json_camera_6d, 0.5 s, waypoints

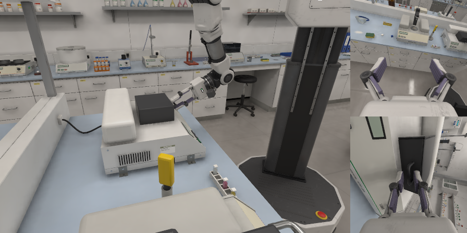R 3 -52 795, -85 53 -2, -46 -75 -48, 24. L 704 -74 208, -87 48 -6, -33 -50 80, 96. Camera 425, -1 -91 -42
{"right": {"position": [0.003, -0.052, 0.795], "rotation": [0.267, 0.400, -0.877, -0.456, -0.749, -0.480], "gripper": 0.024}, "left": {"position": [0.704, -0.074, 0.208], "rotation": [-0.355, -0.720, -0.596, -0.330, -0.500, 0.801], "gripper": 0.096}}

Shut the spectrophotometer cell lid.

{"right": {"position": [0.008, -0.056, 0.794], "rotation": [0.267, 0.399, -0.877, -0.457, -0.749, -0.480], "gripper": 0.024}, "left": {"position": [0.704, -0.075, 0.208], "rotation": [-0.355, -0.721, -0.595, -0.330, -0.499, 0.801], "gripper": 0.096}}
